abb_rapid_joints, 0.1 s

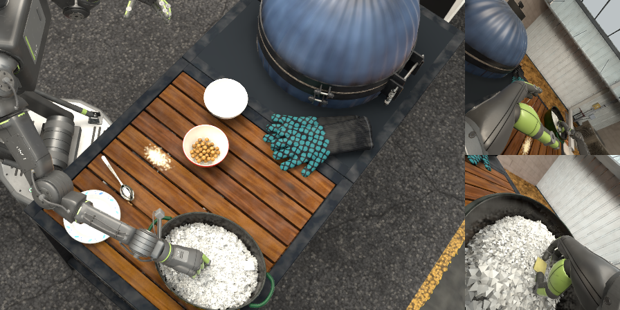R joints 41 44 -11 46 55 -43 -27, 615 -580 818, 21 -12 -97, 97 -6 22, 16, tips 17 23 107, 18 64 109, 6 44 68, -10 41 60, -21 40 55. L joints 12 14 6 140 -120 69 -104, 409 89 1114, 14 -99 -3, -99 -14 5, 96, tips 15 12 123, 21 -106 124, 4 -106 125, -13 -107 122, -28 -104 102. Torso joints 402. Camera 616 -983 2546, 5 41 -91, 99 6 8
T_ROB_R: MoveAbsJ [40.9,44.4,-11.1,45.9,54.8,-42.5,-27.4], vmax, fine, tool0;
T_ROB_R: g_MoveTo 15.9;
T_ROB_R: Set_thumb [17.0,22.7,106.8];
T_ROB_R: Set_index [17.5,63.7,108.6];
T_ROB_R: Set_middle [6.2,43.6,67.8];
T_ROB_R: Set_ring [-10.3,41.3,60.2];
T_ROB_R: Set_little [-21.4,40.2,54.8];
T_ROB_L: MoveAbsJ [11.8,13.7,6.5,140.2,-120.4,68.8,-104.3], vmax, fine, tool0;
T_ROB_L: g_MoveTo 96.0;
T_ROB_L: Set_thumb [15.0,12.0,123.1];
T_ROB_L: Set_index [21.1,-105.6,124.2];
T_ROB_L: Set_middle [4.0,-106.2,125.3];
T_ROB_L: Set_ring [-12.6,-106.9,121.5];
T_ROB_L: Set_little [-28.2,-104.4,102.2];
Set_torso [401.8];

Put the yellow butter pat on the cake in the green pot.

T_ROB_R: MoveAbsJ [40.6,44.5,-11.0,46.1,54.9,-42.5,-27.3], vmax, fine, tool0;
T_ROB_R: g_MoveTo 12.6;
T_ROB_R: Set_thumb [16.4,23.9,106.4];
T_ROB_R: Set_index [18.1,59.3,107.0];
T_ROB_R: Set_middle [6.2,43.6,68.0];
T_ROB_R: Set_ring [-10.4,41.3,60.2];
T_ROB_R: Set_little [-21.2,40.2,54.7];
